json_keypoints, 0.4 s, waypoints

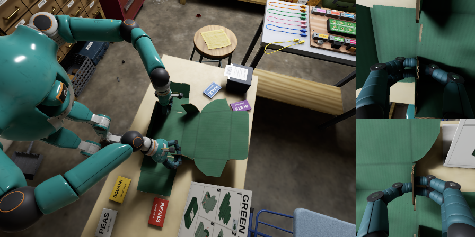R 705 -126 57, 68 7 -73, 6 -100 -4, 0, tips 0 -10 129, 12 5 131, -12 5 130. L 599 113 19, 8 0 -100, 3 -100 0, 0, tips 0 10 129, 12 -5 131, -12 -5 129. Base. Camera 724 -275 769, -8 41 -91, 98 19 0
{"right": {"points": [623.2, -133.4, 144.7, 704.2, -115.5, 57.4, 705.4, -135.5, 56.6], "thumb": [0.0, -10.1, 129.1], "index": [11.5, 4.7, 130.8], "middle": [-11.5, 4.6, 129.9]}, "left": {"points": [588.7, 112.6, 139.0, 599.1, 103.1, 19.5, 598.6, 123.1, 19.5], "thumb": [0.0, 9.8, 128.7], "index": [11.5, -4.6, 130.7], "middle": [-11.5, -5.2, 129.1]}, "base": [0.0, 0.0, 0.000]}

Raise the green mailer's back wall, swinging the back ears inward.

{"right": {"points": [589.7, -135.2, 115.0, 673.7, -112.6, 31.8, 675.5, -132.5, 30.6], "thumb": [0.0, 8.7, 114.7], "index": [11.5, -12.5, 118.2], "middle": [-11.5, -11.2, 118.9]}, "left": {"points": [589.1, 112.6, 134.9, 600.3, 103.0, 15.4, 599.6, 123.0, 15.4], "thumb": [0.0, -8.3, 114.7], "index": [11.5, 13.3, 116.7], "middle": [-11.5, 9.7, 121.8]}}
